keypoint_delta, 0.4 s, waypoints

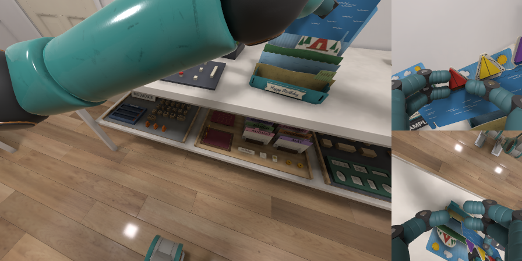R 307 -56 167, 0 100 0, -98 0 -18, 17, tips 0 -18 129, 12 16 131, -12 16 131. L 187 8 342, 58 0 82, 73 45 -52, 18, tips 0 19 129, 12 -15 131, -12 -15 131. Base. Head 18 50. Camera 220, 0 77 64, 100 0 0

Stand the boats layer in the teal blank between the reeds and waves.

R500500500t500501501i500500500m500500500 L500500500489493507510506492t500496498i500504498m500502499 B497472514
